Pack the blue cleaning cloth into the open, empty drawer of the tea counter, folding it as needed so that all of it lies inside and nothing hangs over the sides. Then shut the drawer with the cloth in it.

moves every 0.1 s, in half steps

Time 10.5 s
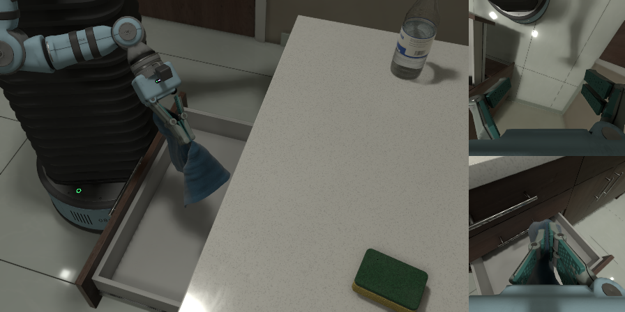C553 R473699410546564438420499440004e387661434 L491695585500600500494500600120e434656581

hold
hold
hold
hold
hold
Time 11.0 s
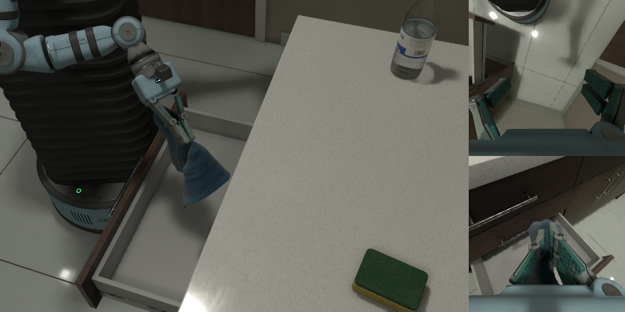C553 R473699410546564438420499440004e387661434 L491695585500600500494500600120e434656581

R500500500
R500508500e502508499 L500508500e500508500
R500520500e502520499 L500520500e500520500
R500532500e499534498 L498532501e500534500
R500542500e500542500 L500542500e500542500
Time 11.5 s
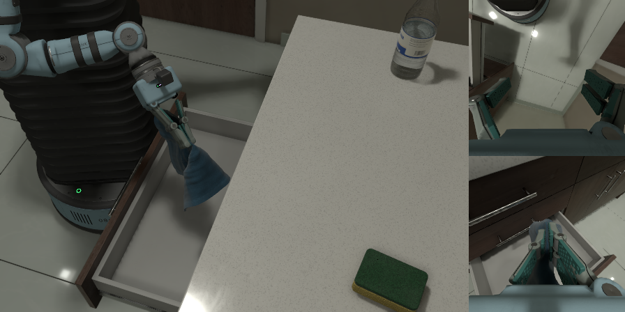C553 R473703410546564438420499440004e387665434 L491699585500600500494500600120e433660581

R500552500e499548504 L500552500e498546501
R500548500e499544504 L500548500e498544501
R500542500e501542502 L500544500e498542501
R498540501e500540500 L500540500e500542500
R498540501e500540500 L500540500e500542500
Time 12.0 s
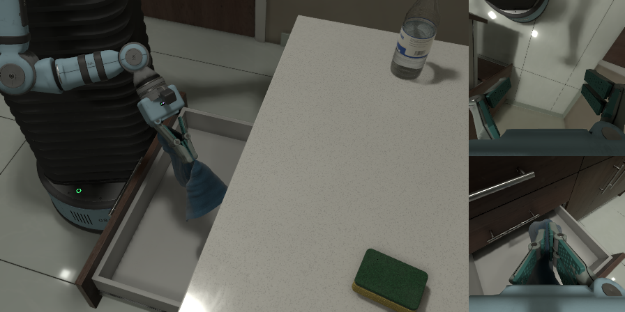C553 R473716410546564438420499440004e387677435 L491712585500600500494500600120e433672581

R500540500e500542500 L500540500e500542500
R500540500e502542499 L500542500e500542500
R500540500e500542500 L500540500e500542500
R500540500e500542500 L498538501e500542500
R500540500e500542500 L500540500e500542500
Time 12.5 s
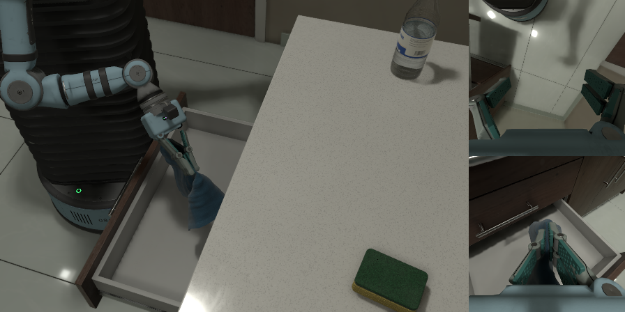C553 R473727410546564438420499440004e387689435 L491723585500600500494500600120e433683581

R500540500e500542500 L500542500e500542500
R500540500e500542500 L500540500e500542500
R500538500e500542500 L500538500e500540500
R498538501e499542498 L500538500e500542500
R498528501e500538494 L500528500e502538501
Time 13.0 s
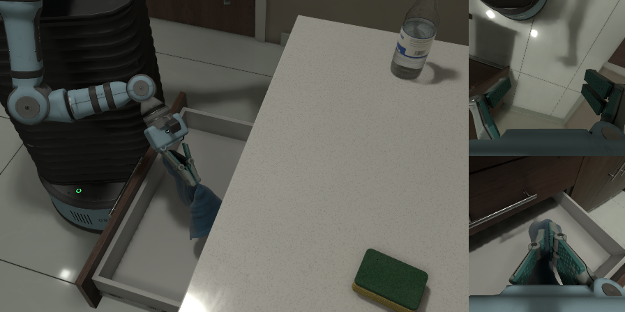C553 R473738410546564438420499440004e387700435 L491734585500600500494500600120e433694581

R500516500e503524495 L498516501e502524501
hold
hold
hold
hold
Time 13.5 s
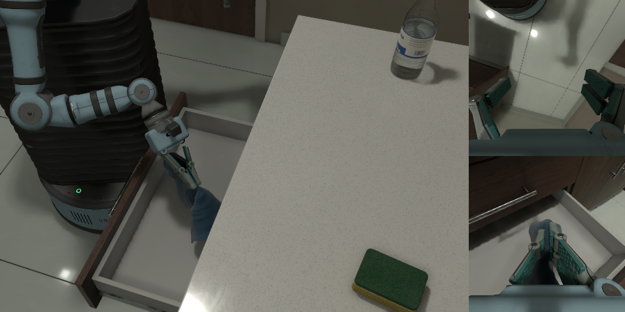C553 R473740410546564438420499440004e387703434 L490736585500600500494500600120e433697581

hold
hold
hold
hold
hold
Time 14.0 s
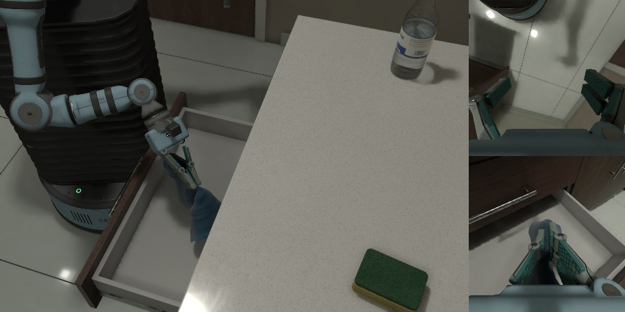C553 R473740410546564438420499440004e387703434 L490736585500600500494500600120e433697581

hold
R502510499
R506520498
R510536499
R513550503502500499500
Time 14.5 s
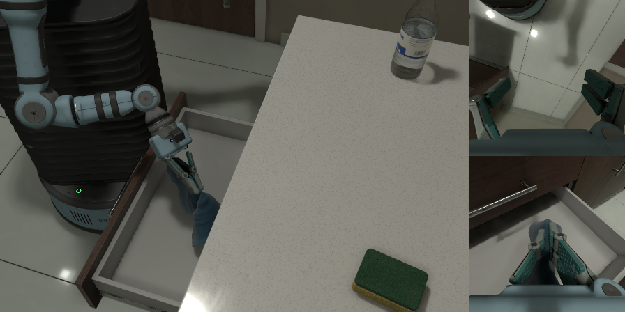C553 R474745410546564438420499440004e389704437 L490736585500600500494500600120e433697581

R515562510
R518570520504500501500
R516570535
R517568545504498501500
R516562550
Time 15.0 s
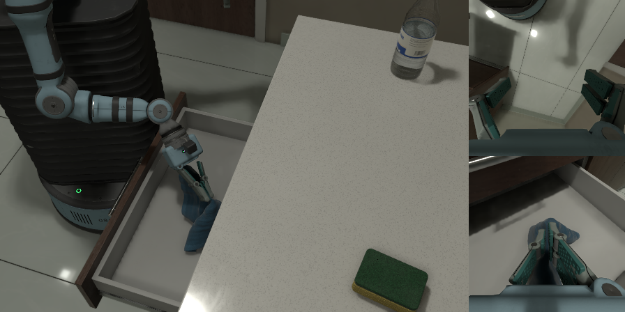C553 R479764418546565439421499439004e395710451 L490736585500600500494500600120e433697581

R515560554504498501500
R515554556504498501500
R515548556504498501500
R516540558504498501500
R516532558504498501500
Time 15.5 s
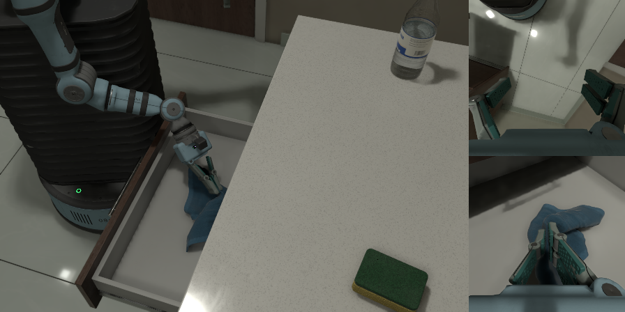C553 R484777432546567441422500438004e403713465 L490736585500600500494500600120e433697581

R516526552
R515522546
R511514532
R505508519502498501540
L500500500
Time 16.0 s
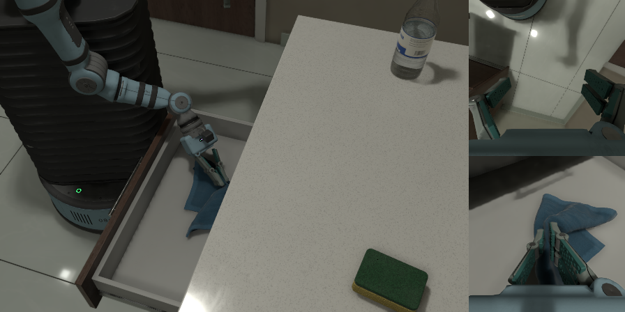C553 R487782441546568443422500437009e408712472 L490736585500600500494500600120e433697581

R501500502502500499500
hold
hold
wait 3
R494492500
R488480501500496500500
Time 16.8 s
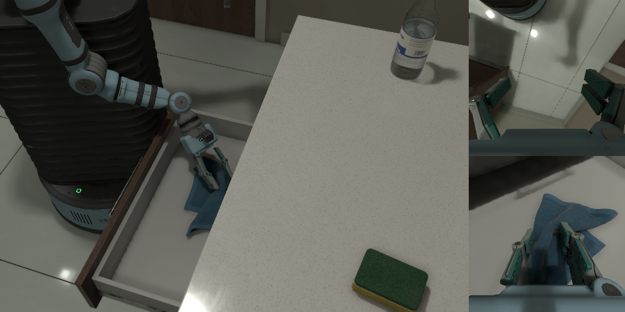C553 R486781441546568443422500437045e407713472 L491736585500600500494500600120e433697581

R478460504500492500500
R470442504500490500500
R460426507500486500500
R452416507500482500500
R445418511500480500500
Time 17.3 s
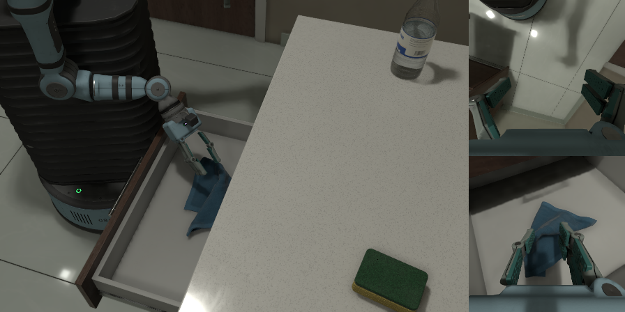C553 R477764443552569450430501429045e388714469 L491736585500600500494500600120e433697581

R442432514500478500500
R433448520500474500500
R426468524500472500460
R417484529500468500460
R408492536501464502460
